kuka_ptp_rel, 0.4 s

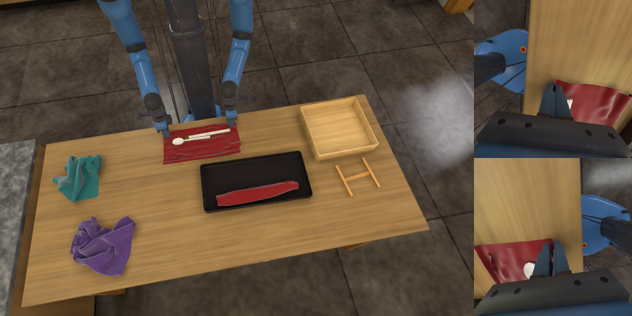R joints -10 -24 117 -1 -90 -80, 293 -182 13, 6 0 -100, -100 0 -6, 10. L joints -22 -22 116 -1 -91 -68, 295 133 14, 6 0 -100, 100 -1 6, 5. Torso joints 757. Base. Camera 1029 44 1121, -44 6 -90, 19 98 -2

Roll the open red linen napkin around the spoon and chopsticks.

R: PTP_REL {A1 -0.01, A2 0.50, A3 -0.31, A4 -0.01, A5 -0.18, A6 0.01}
R: GRIP(8.1)
L: PTP_REL {A1 0.36, A2 0.47, A3 -0.35, A4 0.02, A5 -0.09, A6 -0.36}
L: GRIP(5.8)
